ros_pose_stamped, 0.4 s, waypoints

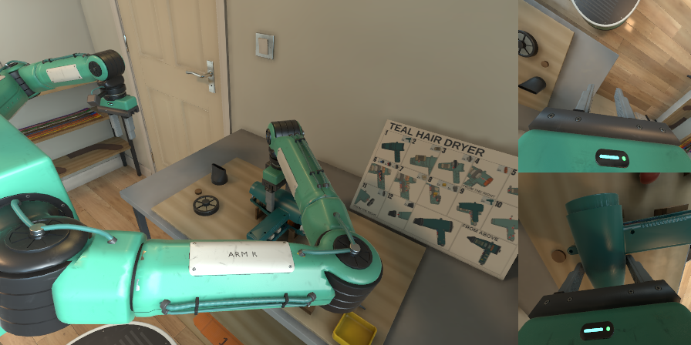R 606 -237 98, 0 0 -100, -100 0 0, 79. L 435 246 209, -1 -1 -100, -35 94 0, 40. Base. Camera 67 -594 651, 63 51 -58, 64 -77 2
right_pose: {position: {x: 0.6063, y: -0.2369, z: 0.0976}, orientation: {x: -0.707, y: 0.707, z: -0.003, w: 0.000}}
right_gripper: {position: 0.0795}
left_pose: {position: {x: 0.4346, y: 0.2457, z: 0.2088}, orientation: {x: 0.176, y: -0.984, z: 0.002, w: 0.006}}
left_gripper: {position: 0.0397}
base: {forward: 0.0000, left: 0.0000, turn_left: 0.000}

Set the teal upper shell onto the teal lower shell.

right_pose: {position: {x: 0.6064, y: -0.2372, z: 0.0907}, orientation: {x: -0.710, y: 0.704, z: -0.002, w: 0.000}}
right_gripper: {position: 0.0698}
left_pose: {position: {x: 0.4347, y: 0.2457, z: 0.2087}, orientation: {x: 0.176, y: -0.984, z: 0.002, w: 0.006}}
base: {forward: 0.0000, left: 0.0001, turn_left: 0.000}
